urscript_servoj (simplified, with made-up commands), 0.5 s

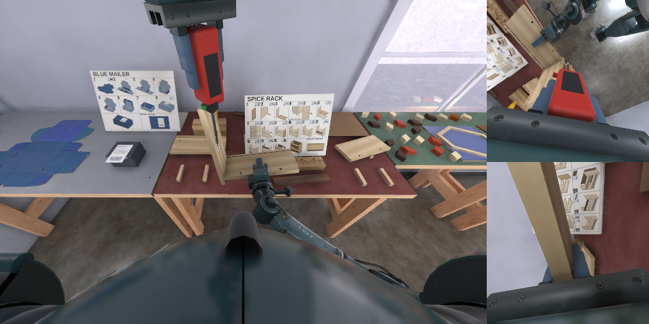R joints 10 15 -51 104 -53 -56 -26, 508 -61 939, 98 0 -20, -19 -14 -97, 16. L joints 124 23 -89 90 122 -104 116, 404 65 1291, 0 0 -100, -71 70 0, 42. Torso joints 478. Base. Head 0 49. Camera 108 0 1403, 66 0 -75, 0 -100 0
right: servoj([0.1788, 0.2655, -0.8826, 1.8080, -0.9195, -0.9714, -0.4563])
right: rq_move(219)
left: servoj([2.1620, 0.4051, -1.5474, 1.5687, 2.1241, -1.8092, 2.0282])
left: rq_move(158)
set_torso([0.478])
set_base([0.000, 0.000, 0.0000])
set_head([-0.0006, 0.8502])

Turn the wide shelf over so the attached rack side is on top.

right: servoj([0.1271, 0.1524, -0.7915, 1.7651, -0.9651, -0.8845, -0.1029])
right: rq_move(254)
left: servoj([2.1637, 0.4055, -1.5463, 1.5705, 2.1254, -1.8097, 2.0301])
left: rq_move(182)
set_base([0.000, 0.000, -0.0001])
set_head([-0.0012, 0.8489])
